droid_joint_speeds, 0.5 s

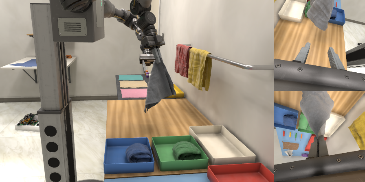R joints 116 -18 -122 116 -71 6 86, 422 -59 372, 30 -36 -89, 76 65 -1, 3. L joints 75 61 -114 118 -19 9 50, 395 195 272, 4 -77 -63, -100 -6 0, 50. Torso joints 941. Base. Camera 300 -1165 537, 1 96 -28, 100 -1 1

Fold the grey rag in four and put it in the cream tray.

[0.02, 0.09, 0.00, 0.21, 0.10, -0.33, -0.41, 1.00, -0.05, -0.04, 0.01, -0.02, 0.04, 0.01, -0.03, 0.54, 0.000, 0.000, 0.000, 0.000]
